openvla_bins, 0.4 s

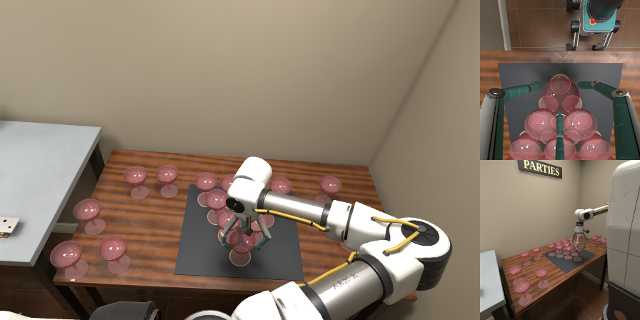R 11 246 968, -8 71 70, -85 -41 32, 87, tips 0 -50 199, 44 25 199, -43 25 199. Base. Camera 1733, 7 -71 -70

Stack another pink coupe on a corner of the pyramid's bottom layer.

180 99 112 128 128 128 128 128 128 128 128 128 128 128 128 128 128 128 128
